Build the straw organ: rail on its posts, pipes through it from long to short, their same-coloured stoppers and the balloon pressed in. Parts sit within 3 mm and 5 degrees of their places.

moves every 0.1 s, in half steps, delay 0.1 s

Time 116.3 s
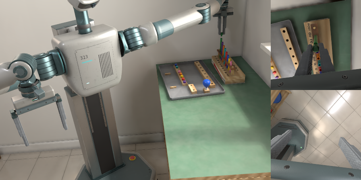C528 R406639440500600500415500448128e324595437 L634651697500600499600500498018e584594630

L497520500
L497520500
L497518500
L497512500
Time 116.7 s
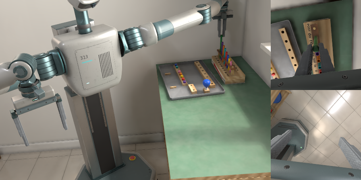C528 R406639440500600500415500448128e324595437 L633655697500600499600500498018e584595629

hold
hold
hold
L497498503500500500510
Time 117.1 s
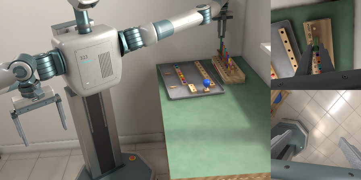C528 R405639440500600500415500448128e324595437 L633656697500600500600500498018e584595629

L497494503
L499486501
L497476500
L497470500
